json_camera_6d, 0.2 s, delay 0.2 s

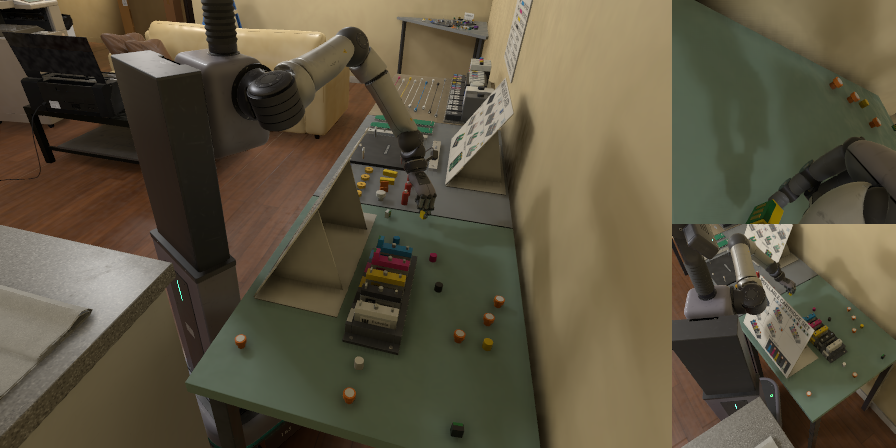R 247 -35 1152, -2 83 56, 33 53 -78, 4, tips 12 29 104, 13 54 105, 6 37 53, -8 34 48. Base. Camera 1465, 2 -83 -56
{"arm": {"position": [0.247, -0.035, 1.152], "rotation": [0.942, -0.171, 0.288, 0.334, 0.531, -0.778], "gripper": 0.004, "thumb": [0.012, 0.029, 0.104], "index": [0.013, 0.054, 0.105], "middle": [0.006, 0.037, 0.053], "ring": [-0.008, 0.034, 0.048]}, "base": [0.000, 0.000, 0.000]}

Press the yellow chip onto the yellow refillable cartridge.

{"arm": {"position": [0.284, -0.004, 1.048], "rotation": [0.644, -0.416, 0.642, 0.764, 0.374, -0.525], "gripper": 0.000, "thumb": [0.014, 0.043, 0.099], "index": [0.015, 0.039, 0.100], "middle": [0.005, 0.038, 0.053], "ring": [-0.008, 0.035, 0.047]}, "base": [0.000, 0.000, 0.000]}
